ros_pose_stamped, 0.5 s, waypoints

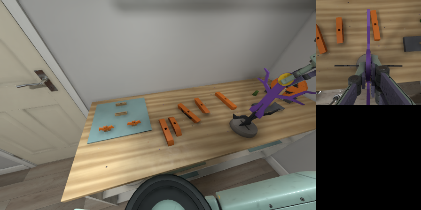R 712 -411 338, 40 14 -91, 35 -94 1, 5. Base. Head 12 43. Camera 237 18 550, 71 16 -68, 21 -98 0
pose: {position: {x: 0.7121, y: -0.4111, z: 0.3377}, orientation: {x: -0.960, y: -0.175, z: -0.214, w: 0.036}}
gripper: {position: 0.0053}
base: {forward: 0.0000, left: 0.0000, turn_left: 0.000}
head: {pan: 0.214, tilt: 0.751}

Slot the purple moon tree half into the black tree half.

pose: {position: {x: 0.7117, y: -0.4115, z: 0.2796}, orientation: {x: -0.960, y: -0.174, z: -0.214, w: 0.040}}
gripper: {position: 0.0000}
base: {forward: 0.0000, left: -0.0002, turn_left: 0.000}
head: {pan: 0.217, tilt: 0.751}
